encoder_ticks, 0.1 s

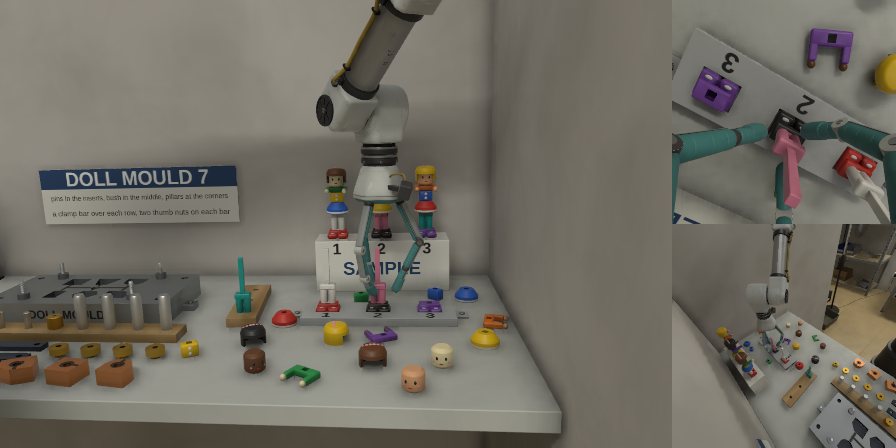R joints 39 89 -83 104 76 -48 -52, 326 -591 54, 0 1 -100, 31 95 1, 35, tips 0 -24 200, 21 11 199, -21 12 199. Torso joints 531. Base. Camera -541 -339 344, 96 -20 -20, -21 -98 -3
2497,3058,1101,3230,2913,1499,1462,35,0,-24,200,21,11,199,-21,12,199,531,0,0,2048

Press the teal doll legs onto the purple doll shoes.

2509,3085,1115,3260,2925,1475,1459,33,0,-23,200,20,11,200,-20,12,199,531,0,0,2048
